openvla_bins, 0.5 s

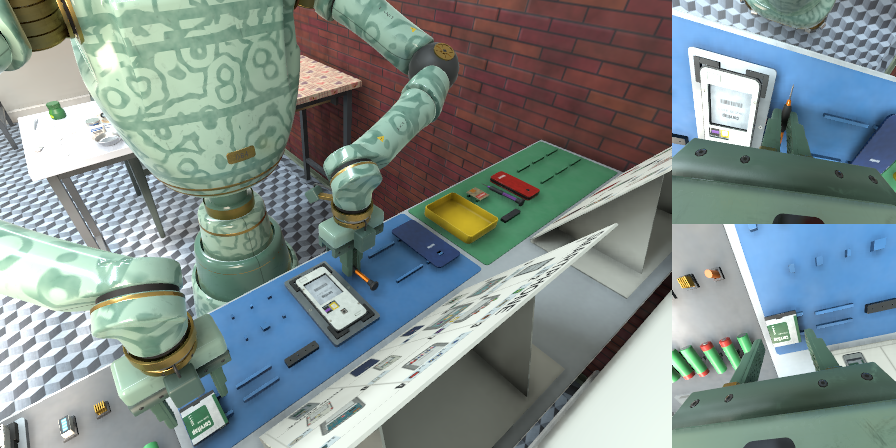R -182 229 485, 1 77 64, 81 -39 45, 57. L 29 81 710, 2 77 64, 79 -41 47, 9. Base. Camera 542, -1 -76 -64

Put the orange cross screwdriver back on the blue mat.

128 128 128 128 128 128 131 128 130 130 128 128 128 0 128 128 128
